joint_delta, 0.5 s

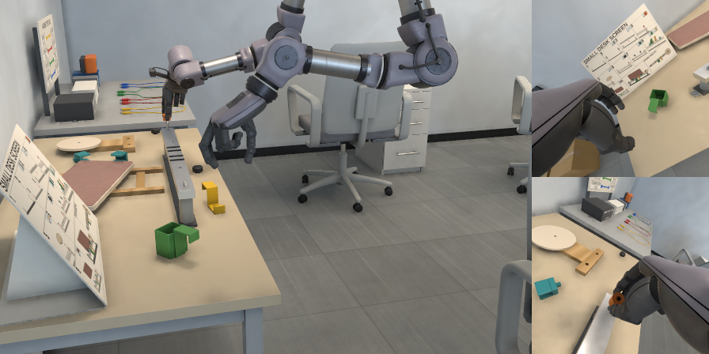R joints 6 11 72 -28 -70 101, 450 -467 900, 17 0 -99, 0 -100 0, 15, tips 15 28 125, 22 60 126, 5 58 125, -12 43 56, -28 40 50. L joints -19 16 120 10 -64 9, 381 330 992, 0 0 -100, -100 0 0, 52, tips 15 -13 124, 24 -80 125, 5 -81 126, -11 -40 66, -27 -37 60. Torso joints 657. Base. Camera 563 1380 1336, -22 -91 -34, -97 24 -1

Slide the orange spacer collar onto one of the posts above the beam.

R506497470493522512485t502517495i499489496m500494497r500500500l500500500 L500500500500500500501t500500500i500500500m500500500r500500499l500500500 B500500500
